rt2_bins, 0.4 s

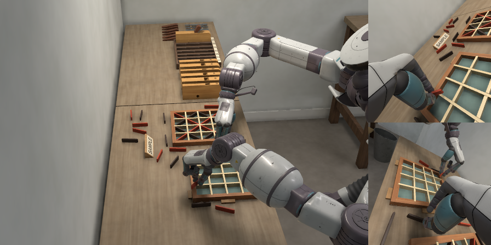R 654 -63 54, 3 7 -100, 43 90 8, 5, tips 22 40 153, 24 76 155, 8 54 93. L 789 174 61, 3 -8 -100, -84 54 -7, 0, tips 21 -43 153, 25 -64 155, 9 -55 83. Base. Camera 898 1373 1109, -5 -83 -55, -100 7 -2

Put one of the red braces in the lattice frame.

0 128 128 128 128 128 128 245 128 128 128 128 128 128 128 128 128 115 137 124 128 129 123 255 129 128 128 128 128 128 128 128 128 128 128 128
